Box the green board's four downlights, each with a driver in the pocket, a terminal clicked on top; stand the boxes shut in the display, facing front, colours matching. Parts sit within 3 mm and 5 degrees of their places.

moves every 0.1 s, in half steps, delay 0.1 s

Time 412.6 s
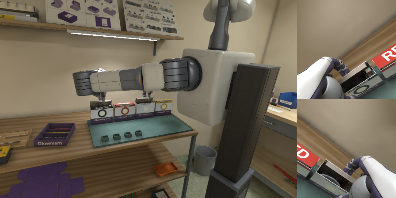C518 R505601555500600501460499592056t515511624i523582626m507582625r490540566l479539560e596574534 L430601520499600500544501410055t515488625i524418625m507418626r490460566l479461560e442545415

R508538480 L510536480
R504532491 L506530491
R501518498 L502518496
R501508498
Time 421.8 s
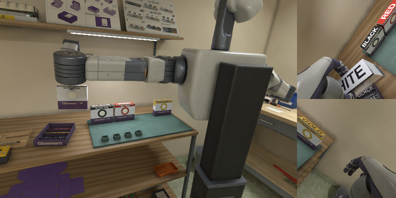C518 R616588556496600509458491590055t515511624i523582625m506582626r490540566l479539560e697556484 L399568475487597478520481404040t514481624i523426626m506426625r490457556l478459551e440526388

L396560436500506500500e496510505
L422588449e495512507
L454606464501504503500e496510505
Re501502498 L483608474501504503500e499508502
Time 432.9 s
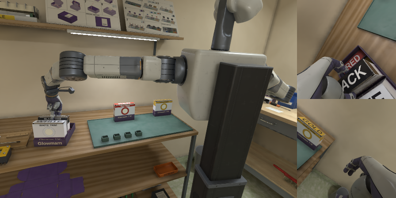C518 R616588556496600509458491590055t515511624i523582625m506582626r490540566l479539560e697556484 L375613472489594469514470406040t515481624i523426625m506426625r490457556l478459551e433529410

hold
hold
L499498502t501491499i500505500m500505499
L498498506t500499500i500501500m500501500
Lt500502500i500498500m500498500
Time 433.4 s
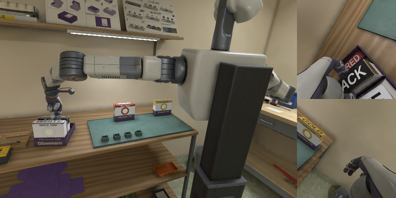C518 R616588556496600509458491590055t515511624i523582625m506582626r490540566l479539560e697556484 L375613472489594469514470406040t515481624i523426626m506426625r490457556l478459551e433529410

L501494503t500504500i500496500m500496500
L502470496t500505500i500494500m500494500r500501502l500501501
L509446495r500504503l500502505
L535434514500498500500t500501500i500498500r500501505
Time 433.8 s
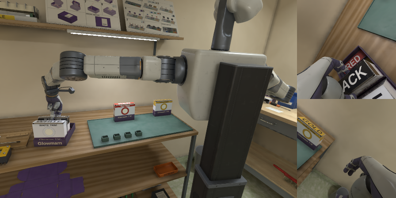C518 R616588556496600508458491590055t515511624i523582625m506582626r490540566l479539560e697556484 L375611473489594469514470406049t515486624i524422626m506422626r490457556l478459551e433529410

L572442540500498500500r500501504
L600462567500496500500r499499505l501500502
L614482576500496500500l501500502
L620496583502496501500r500500503
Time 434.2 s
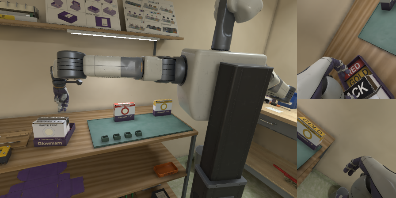C518 R616588556496600509458491590055t515511624i523582625m506582626r490540566l479539560e697556484 L386600479489594469516471406052t515487624i524420626m506420626r490459562l478461556e434527404

L622498582502496501500l500500502
L622500582502494501500r500500502l500500502
L620498581502494501500r500500501
L622498582503494499500r500501501
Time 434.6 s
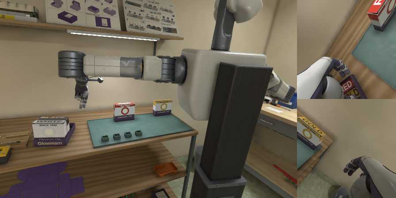C518 R616588556496600509458491590055t515511624i523582625m506582626r490540566l479539560e697556484 L410599494489594469519472406052t515487624i524420626m506420626r490459565l478461559e433527408

L622498582503494499500
L620498581502494501500e492510583
L620498581e496506595
L622496582502496501500
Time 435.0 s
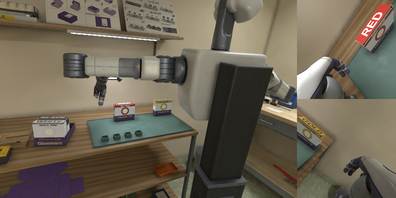C518 R616588556497600509458491590055t515511624i523582625m506582626r490540566l479539560e697556484 L434599510489595470522473406052t515487624i524420626m506420626r490460566l478461559e432530421

L618498580502494501500
L620498581504494502500
L620498581503494503500e528510622
L622498582501494503500e538504625
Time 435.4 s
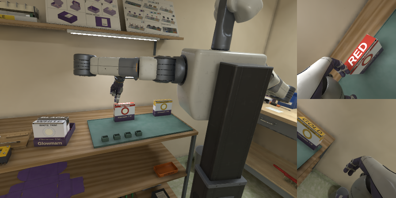C518 R616588556497600508458491590055t515511624i523582625m506582626r490540566l479539560e697556484 L457599526489595471526475407052t515487624i524420626m506420626r490460566l478461559e434531442

Re502494501 L620498581502494501500
L622498582502496501500
L620496581502496501500
L619498579501496503500
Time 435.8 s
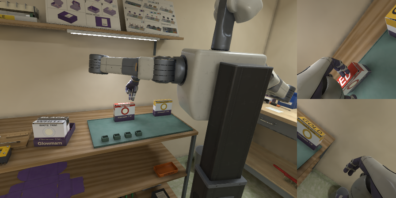C518 R616588556497600509458491590055t515511624i523582625m506582626r490540566l479539560e697556484 L481598542489595472530476407052t515487624i524420626m506420626r490460566l478461559e443532467

L620498581501494503500
L620498581504494502500
L622498582504496502500e609504594
L620498581504496502500e615502583
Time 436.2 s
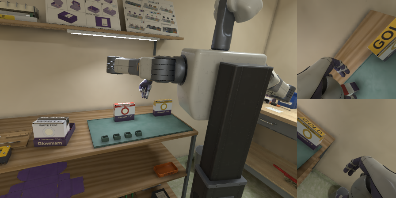C518 R616588556497600508458491590055t515511624i523582625m506582626r490540566l479539560e697556484 L505598557489595472533477409052t515487624i524420626m506420626r490460566l478461559e461535488

L618496580e626500577
L613498574502496501500
L599502564
L574514547502498501500
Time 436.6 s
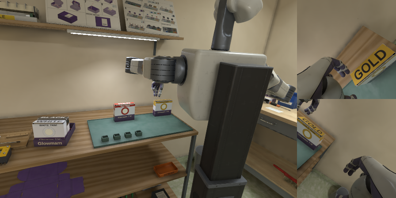C518 R616588556497600509458491590055t515511624i523582625m506582626r490540566l479539560e697556484 L528597573489596473536478409052t515487624i524420626m506420626r490460566l478461559e485535503

L547524532
L522520515
L506510507
hold
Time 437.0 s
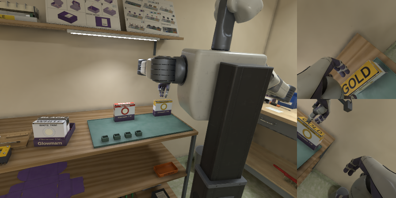C518 R616588556496600509458491590055t515511624i523582625m506582626r490540566l479539560e697556484 L539601580489596473537479409052t515487624i524420626m506420626r490460566l478461559e499538507

hold
hold
L499526502t500501500i500499500m500499500
L497550503500498500500
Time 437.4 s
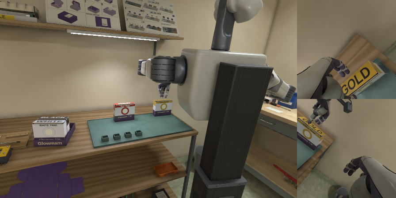C518 R616588556496600509458491590055t515511624i523582625m506582626r490540566l479539560e697556484 L539601580489596474537479409052t515487624i524420626m506420626r490460566l478461559e499538507

L497564501
L499554502
L500532500e508508501
L500512500e504498502
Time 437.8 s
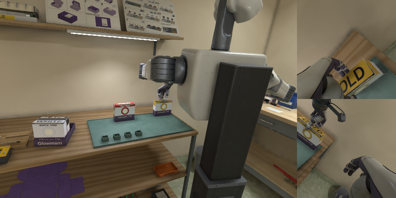C518 R616588556496600508458491590055t515511624i523582625m506582626r490540566l479539560e697556484 L539612580489596473537479410054t515487624i524419626m506419626r490460566l478461559e501544507

hold
hold
hold
Lt500495500i500505500m500505500
hold
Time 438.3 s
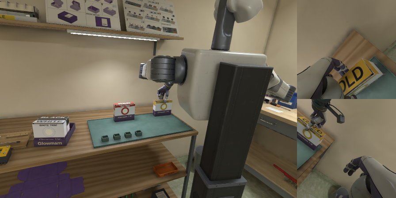C518 R616588556496600509458491590055t515511624i523582625m506582626r490540566l479539560e697556484 L539613580489596473537479410054t515487624i524419626m506419626r490460566l478461559e502543507

Lt500495500i500505500m500506500
Lt500496500i500506500m500506500
Lt500496500i500506500m500506500
Lt500497499i500502499m500502499
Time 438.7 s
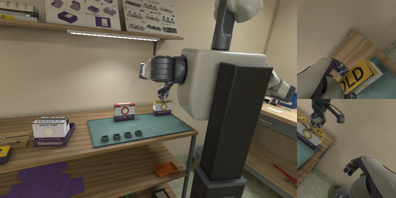C518 R616588556496600509458491590055t515511624i523582625m506582626r490540566l479539560e697556484 L539612580489596473537479410043t515483625i524425626m506426626r490460566l478461559e502543507

Lt501489498i500504499m500503498r500500498l501500499
Lt501482497i499507499m500506498r500500497l501500497
L500488500t501482497i499508499m500507498r500500497
L500468500i499510498m500509498r500500497l501500497
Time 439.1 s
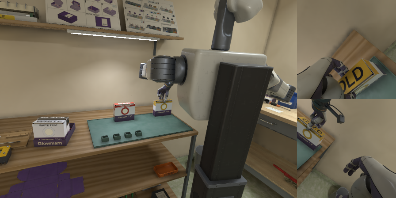C518 R616588556496600509458491590055t515511624i523582625m506582626r490540566l479539560e697556484 L539612580489596473537479410040t515481624i524425626m506426625r490460564l479461557e502544507

L494438498i499511498m499510497r500500497
L486412492t501484497r500500497l500500498
L463400481500502500500r500500497l500500498
L431406463500504500500e409448478
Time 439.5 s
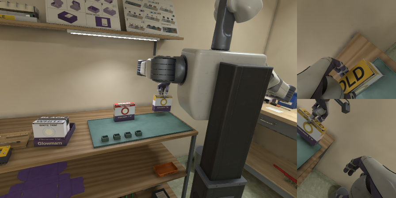C518 R616588556496600508458491590055t515511624i523582625m506582626r490540566l479539560e697556484 L537600580489596474537480409040t515481624i524426626m506426625r490460560l479461554e498539507

L404418448498504499500t501483497r500499498l500499498e388450463
L390428440498504499500
L390434440496504498500
L388432442496504498500m500509498r500499498l500499499
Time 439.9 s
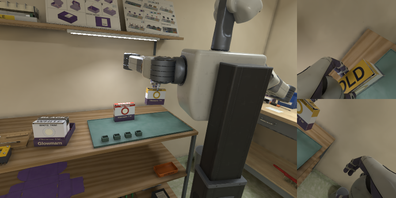C518 R616588556496600508458491590055t515511624i523582625m506582626r490540566l479539560e697556484 L519584570488596474535479408040t515481624i524426626m506427625r490460558l479460552e479530501

L390434442496504498500
L388436440498504499500e408470419
L387444439499504497500r499498499l500499499e414472413
L385454438499504497500
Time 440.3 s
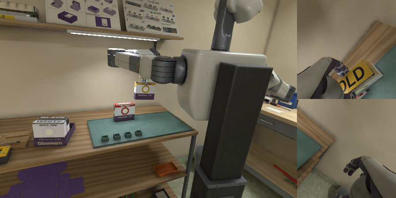C518 R616588556496600508458491590055t515511624i523582625m506582626r490540566l479539560e697556484 L497572559488596473532478408040t515481624i524426626m506427625r490459556l478459551e459524487

L379470436496506498500
L377484435
L376496433498506499500
L376500433498506499500e450502395
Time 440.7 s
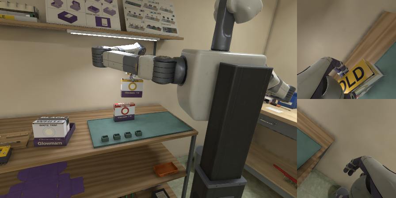C518 R616588556496600509458491590055t515511624i523582625m506582626r490540566l479539560e697556484 L474567546488595472529477407040t515481624i524426626m506427625r490457556l478458551e444523469

L374500434
L376500434498504499500
L376500434498504499500
L376500433496506498500
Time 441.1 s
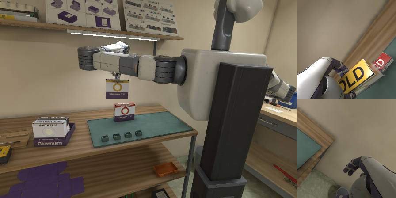C518 R616588556496600509458491590055t515511624i523582625m506582626r490540566l479539560e697556484 L449567534488595472525476406040t515481624i524426626m506427625r490457556l478458551e435524449

L376504433
L377510435499504497500
L379522436499504497500
L383538437498506499500
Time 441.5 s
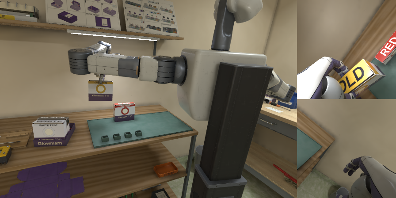C518 R616588556496600509458491590055t515511624i523582625m506582626r490540566l479539560e697556484 L425568521489595471522474406040t515481624i524426626m506427625r490457556l478458551e432526432

L388552440
L390562440500504500500
L390566440500504500500t500482496
L391566443498506499500
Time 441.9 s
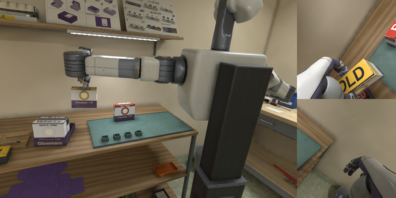C518 R616588556496600509458491590055t515511624i523582625m506582626r490540566l479539560e697556484 L403579509488595471519473406040t515481624i524426626m506427625r490457556l478458551e432527422

L392564441
L391566443498504499500
L403562441500504500500
L420556442
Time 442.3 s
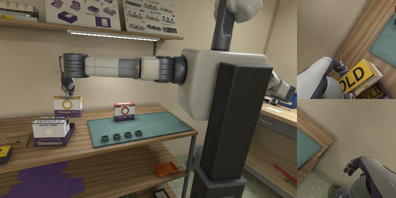C518 R616588556496600509458491590055t515511624i523582625m506582626r490540566l479539560e697556484 L381592498489595470516472405039t515481624i524426626m506427626r490457556l478458551e432529421

L448544442
L479530446499502502500
L498518458
L505506478
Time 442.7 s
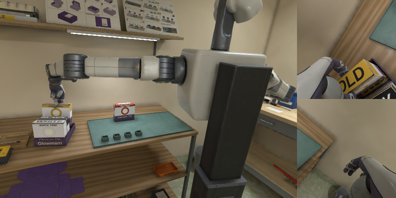C518 R616588556496600508458491590055t515511624i523582625m506582626r490540566l479539560e697556484 L372600487488595470514472405039t515481624i524426626m506427626r490457556l478458551e432530420

hold
hold
hold
L502504496501498498500
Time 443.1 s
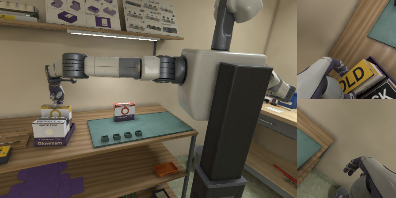C518 R616588556496600508458491590055t515511624i523582625m506582626r490540566l479539560e697556484 L372601486487595470514472405039t515481624i524426626m506427626r490457556l478458551e432530417

L502510494
L503520493500496500500
L502524496
L501526498
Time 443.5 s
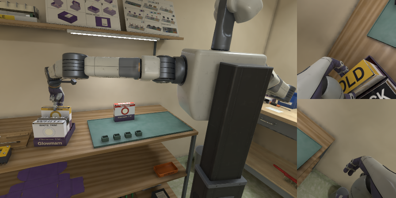C518 R616588556496600509458491590055t515511624i523582625m506582626r490540566l479539560e697556484 L373604485488595470516472405039t515481624i524426626m506427626r490457556l478458551e432530417

L500524500
L500520500
L499516502t502483496
L501516503
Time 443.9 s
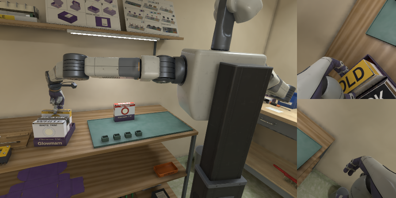C518 R616588556496600509458491590055t515511624i523582625m506582626r490540566l479539560e697556484 L373608484488595470516472405039t515481624i524426626m506427626r490457556l478458551e432531418

L502520501
L501520498
L501518498
L500510500
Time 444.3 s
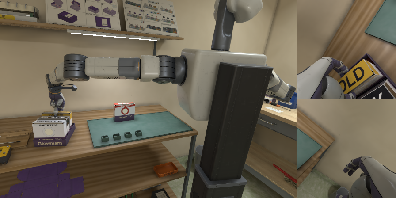C518 R616588556496600508458491590055t515511624i523582625m506582626r490540566l479539560e697556484 L373612485488595470516472405039t515481624i524426626m506427626r490457556l478458551e432531420

hold
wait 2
L499498502t501491499i499505499m500505499
L500498504t499500500i500501500m500501500
Lt500502500i500498500m500498500
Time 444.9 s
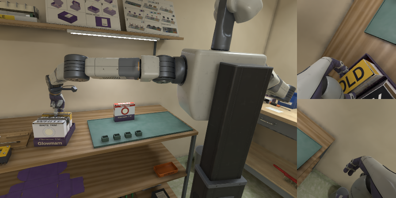C518 R616588556496600509458491590055t515511624i523582625m506582626r490540566l479539560e697556484 L373613485488595470516472405040t515481624i524426626m506427626r490457556l478458551e432532420

L499494502t500504500i500496500m500496500
L502472496t500505500i500493500m500493500r500501502l500501501
L509448495i500495500r501503503l501503503
L535434514502498501500t500502500m500497500r500502506l500501504
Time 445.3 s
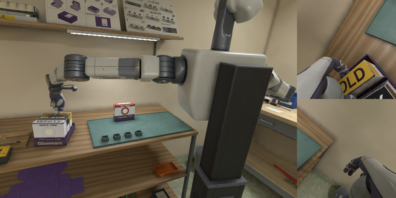C518 R616588556496600508458491590055t515511624i523582625m506582626r490540566l479539560e697556484 L373611485488595470516472405049t515486624i524422626m506422626r490457556l478458551e432532420

L569440539502496501500t500499500r500501504l500500505
L597460563502494501500r500500503l501501504
L613482574502492501500r500500502l501501504
L618494580502490501500i500501500r500500502l501501503
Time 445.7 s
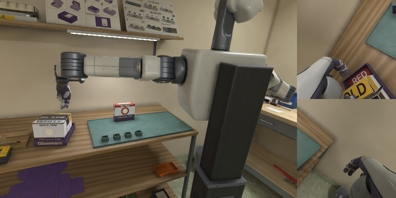C518 R616588556496600509458491590055t515511624i523582625m506582626r490540566l479539560e697556484 L384600491488595471519473406053t515487624i524419626m506419626r490460562l478460556e432528414

L618496580502490501500r500500502
L618496580502488501500r500500502
L621496579504488502500r500500502
L623496580504488502500
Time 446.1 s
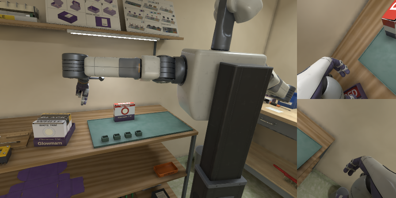C518 R616588556496600509458491590055t515511624i523582625m506582626r490540566l479539560e697556484 L407599506489595471525474407052t515487624i524420626m506419626r490460564l479461559e432530418

L621496579504490502500e499514571
L620498581501490503500e503510583
L618496580501490503500
L620496581502490501500
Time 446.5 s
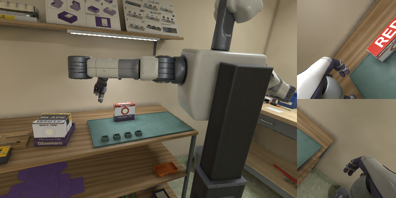C518 R616588556497600509458491590055t515511624i523582625m506582626r490540566l479539560e697556484 L431598521489596472532477408052t515487624i524420626m506419626r490460566l479461559e432532431

L619496579502490501500
L611498573502490501500
L597502563501492503500
L572514546
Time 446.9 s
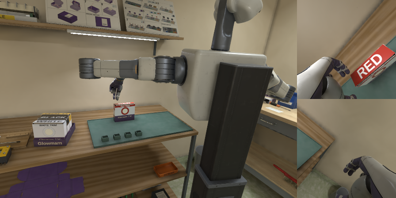C518 R616588556497600509458491590055t515511624i523582625m506582626r490540566l479539560e697556485 L454597536490596473538478410052t515487624i524420626m506419626r490460566l479461559e436536451

L546524530502498501500
L520520515
L507508505
hold
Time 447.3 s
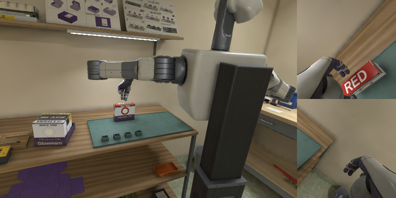C518 R616588556496600508458491590055t515511624i523582625m506582626r490540566l479539560e697556485 L465601543490596473541479411052t515487624i524420626m506419626r490460566l479461559e440539461

hold
hold
L500526500t500501500i500499500
L500552500497502501500
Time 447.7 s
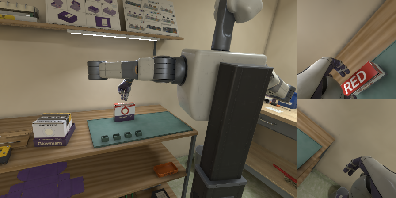C518 R616588556496600509458491590055t515511624i523582625m506582626r490540566l479539560e697556484 L465601543490596473541480411052t515487624i524420626m506419626r490460566l479461559e440539461

L500564500e507516509
L499554502
L499532502
L500514500
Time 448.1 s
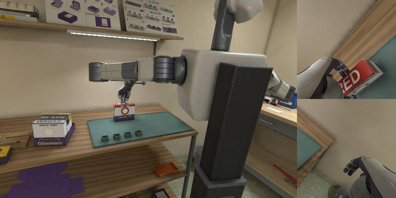C518 R616588556496600508458491590055t515511624i523582625m506582626r490540566l479539560e697556484 L465611544489595472540479411053t515487624i524419626m506419626r490460566l479461559e442542462

hold
hold
hold
Lt500495500i500505500m500506499
hold
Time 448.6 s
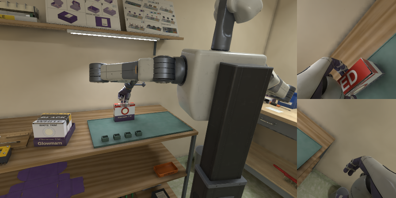C518 R616588556496600509458491590055t515511624i523582625m506582626r490540566l479539560e697556484 L465613544489596472540479411053t515487624i524419626m506419626r490460566l479461559e442543462

Lt500495500i500505500m500506500
Lt500496500i500506500m500505500
Lt501500500i500501500m500501500
Lt501493499i500503499m500502499r500500499l500500499
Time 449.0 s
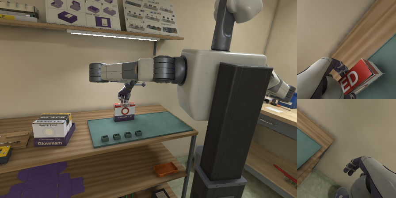C518 R616588556496600509458491590055t515511624i523582625m506582626r490540566l479539560e697556484 L465613544489596473540479411043t515483624i524424626m506425626r490460566l479461559e442543462

Lt501485497i499506498m500505498r500500497l500500497
Lt501482497i499509499m500507498l501500497
L500488500i499509499r500500497
L500468500t501484497i499510499m500509498r500500497l501499498
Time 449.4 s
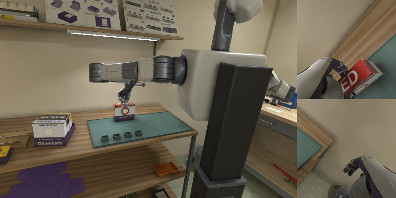C518 R616588556496600508458491590055t515511624i523582625m506582626r490540566l479539560e697556484 L465613544489596472540479411041t515481624i524425625m506426625r490460563l479461557e442543462

L494442498i499511498l500500498
L485420494r500500497l500500498
L458422481501504498500i499510498l500500498
L419446465499506497500r500499497l500499498
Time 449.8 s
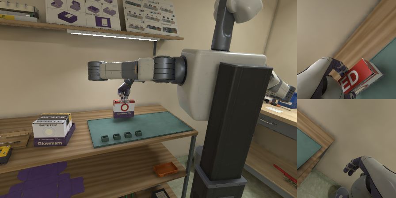C518 R616588556496600508458491590055t515511624i523582625m506582626r490540566l479539560e697556484 L463603543489596473540479411040t515480624i524425626m507426625r490460560l479461555e440540461

L388476452499508497500
L375494447499508497500e473476418
L373500446499510497500t500484497r499499499l500499498
L377500448499510497500
